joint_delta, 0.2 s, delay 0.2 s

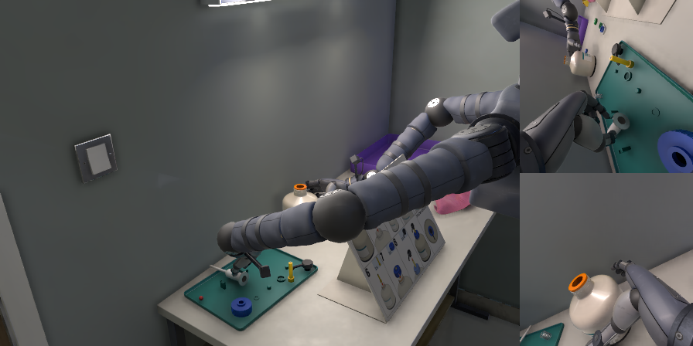R joints 76 15 -122 80 -27 -40 -157, 638 69 86, 31 87 -39, 94 -33 0, 96, tips 15 -30 113, 21 123 113, 4 123 114, -13 124 110, -29 119 91. L joints 68 69 -96 69 146 -44 -129, 565 453 53, 49 5 -87, -10 100 1, 14, tips 15 -27 124, 16 -68 125, 6 -43 74, -10 -40 66, -21 -39 59. Torso joints 727. Base. Camera -217 1121 775, 66 -64 -40, -71 -70 -6

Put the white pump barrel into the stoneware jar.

R502501500502502500499500t500500500i500500500m500500500r500501499l500501498 L423482573470498497471498t500502501i500498501m500500501r500500501l500500501 T499 B500500500
